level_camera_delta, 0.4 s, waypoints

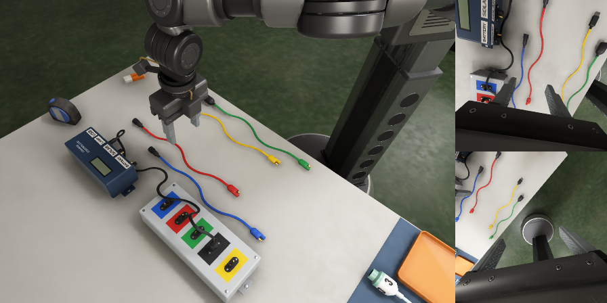R 33 323 726, 0 100 0, -22 0 98, 110. L -80 528 452, -1 100 0, 68 0 74, 60. Camera 660, 3 80 60, 100 -3 0

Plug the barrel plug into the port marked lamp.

done
